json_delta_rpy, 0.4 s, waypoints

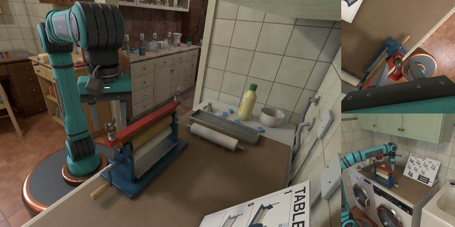R 446 -391 252, 0 0 -100, -90 -44 0, 53. Base. Camera 626 -764 510, -6 87 -49, 99 10 7

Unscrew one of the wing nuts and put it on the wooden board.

{"arm": {"position": {"x": -37.8, "y": 21.5, "z": 3.5}, "rotation": {"roll": 0.1, "pitch": 0.2, "yaw": -15.5}}, "base": {"forward": 0.1, "left": 0.1, "turn_left": 0.0}}
